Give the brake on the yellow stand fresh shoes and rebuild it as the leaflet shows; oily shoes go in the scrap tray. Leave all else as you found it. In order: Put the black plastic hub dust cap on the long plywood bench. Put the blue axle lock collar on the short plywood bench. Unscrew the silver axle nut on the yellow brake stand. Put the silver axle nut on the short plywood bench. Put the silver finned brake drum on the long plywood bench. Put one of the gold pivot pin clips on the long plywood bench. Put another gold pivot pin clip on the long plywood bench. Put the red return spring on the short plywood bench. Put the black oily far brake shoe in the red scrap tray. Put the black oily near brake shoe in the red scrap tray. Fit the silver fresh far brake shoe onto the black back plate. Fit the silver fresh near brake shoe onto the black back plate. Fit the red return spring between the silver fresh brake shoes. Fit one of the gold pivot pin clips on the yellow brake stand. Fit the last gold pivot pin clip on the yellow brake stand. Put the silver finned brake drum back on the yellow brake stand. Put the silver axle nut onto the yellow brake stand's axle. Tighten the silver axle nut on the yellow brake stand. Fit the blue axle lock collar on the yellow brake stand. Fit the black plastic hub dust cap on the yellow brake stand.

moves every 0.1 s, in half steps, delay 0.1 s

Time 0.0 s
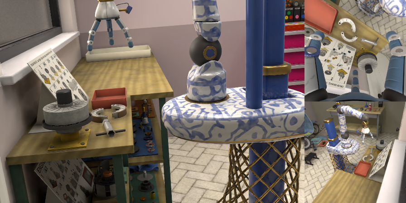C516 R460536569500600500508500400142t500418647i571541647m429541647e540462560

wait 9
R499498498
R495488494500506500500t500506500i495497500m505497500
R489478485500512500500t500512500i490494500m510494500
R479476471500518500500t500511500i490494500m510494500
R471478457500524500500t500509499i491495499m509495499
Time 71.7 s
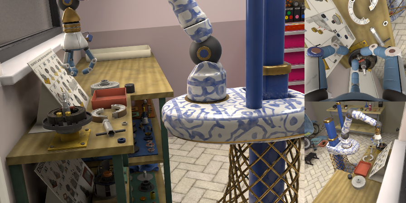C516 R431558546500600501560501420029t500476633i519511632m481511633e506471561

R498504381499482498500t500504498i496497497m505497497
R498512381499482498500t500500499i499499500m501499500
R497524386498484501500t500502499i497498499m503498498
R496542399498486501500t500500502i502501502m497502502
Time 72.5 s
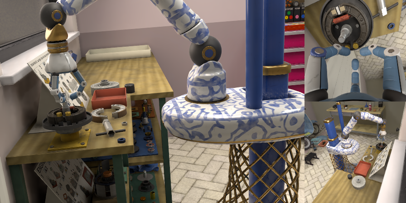C516 R430571506500600501575500434026t500479632i518510633m482511633e492480548

hold
R500500503
hold
hold
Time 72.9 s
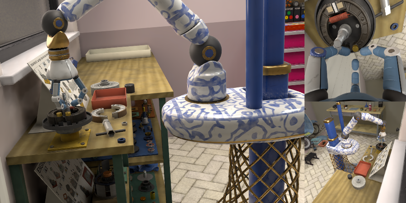C516 R430574507500600500575500434026t500479632i518510633m482511632e492480548

hold
R500524500
R500546500500498500500
R500536500
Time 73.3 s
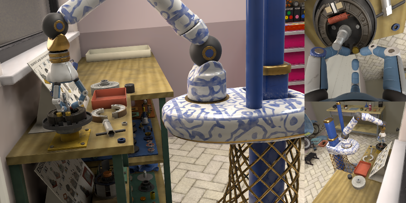C516 R430579507500600500575500434026t500479632i518510633m482511632e490481548

hold
R503500500
hold
Rt500503500i497499500m502499500
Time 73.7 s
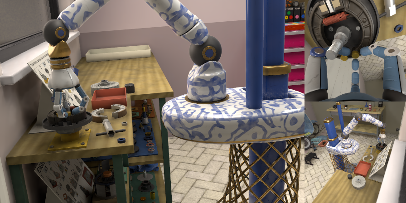C516 R430580506500600500576500435026t500479632i518510633m482511632e490481548

Rt500505500i495498500m504497500
hold
Rt500504500i496497500m504497500
Rt500503500i496497500m504498500
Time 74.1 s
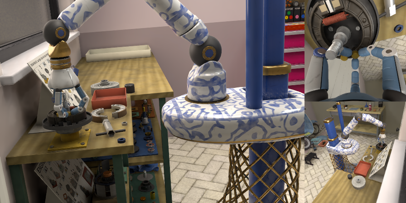C516 R430580507500600500576500435016t500484632i514508633m486508632e490481548

Rt500504500i496497500m504498500
Rt500499500i499499499m501500500
Rt500506495i490494491m510494492
Rt500513489i481489482m518489483
Rt500518486i476487477m523487477
Rt500515489i479488480m520488481
Rt500511493i483490486m516490486
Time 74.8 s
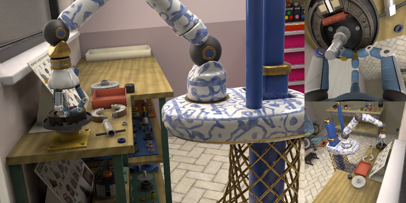C516 R430580507500600500576500435011t500486631i512507632m488507632e490481548

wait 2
R498490501
R498482501
R500478500
R500482500
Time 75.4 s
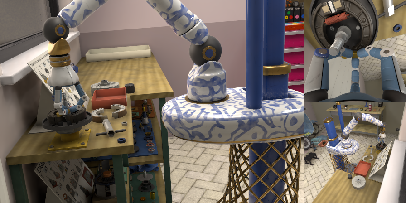C516 R430577507500600500576500435011t500486631i511507632m488507632e491481548

R500488500
hold
hold
hold
R501470502t500508495i486492489m514492489
